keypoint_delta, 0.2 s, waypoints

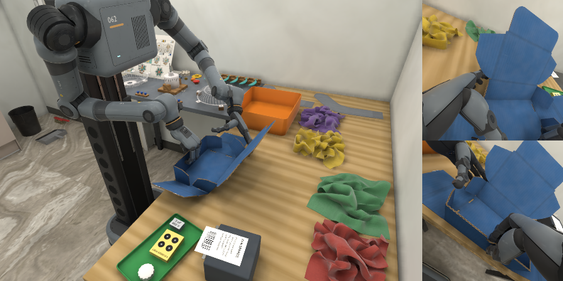R -107 591 780, -15 99 7, 86 17 -47, 0, tips 17 38 123, 24 52 123, 6 52 124, -13 52 120. L 47 576 837, -59 51 -63, -81 -38 45, 96, tips 17 37 106, 32 -130 106, 6 -131 108, -21 -131 104. Base. Camera 639, -2 55 83, 100 4 0

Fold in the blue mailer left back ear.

R500505500499500502498501502t507532483i498486493m500490495r500497499 L482501502502502496505498499t499500500i500501500m500500500r500500500 B500500500
